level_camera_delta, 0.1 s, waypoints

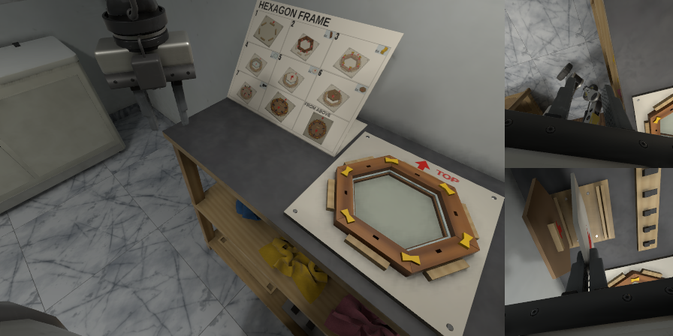R 636 231 119, -3 100 -3, -69 -4 -72, 4. L -137 233 317, 0 100 0, 96 0 27, 38. Base. Camera 445, 0 74 67, 100 0 0

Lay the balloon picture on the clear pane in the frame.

R468500515495500505496 L500500499 B500500500
